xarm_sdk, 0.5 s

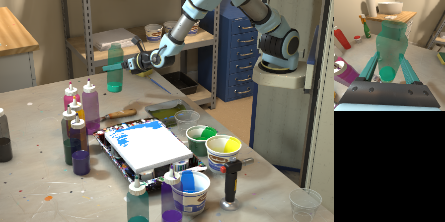R 371 -722 965, -23 -91 -35, -95 29 -11, 57. Camera 2146 74 1786, -84 -27 -46, -31 95 0
arm.set_servo_cartesian([370.6, -721.6, 964.8, -162.4, -68.7, -123.2])
arm.set_gripper_position(605)

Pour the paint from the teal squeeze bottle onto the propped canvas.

arm.set_servo_cartesian([461.9, -643.6, 976.7, -143.9, -64.7, -132.4])
arm.set_gripper_position(500)
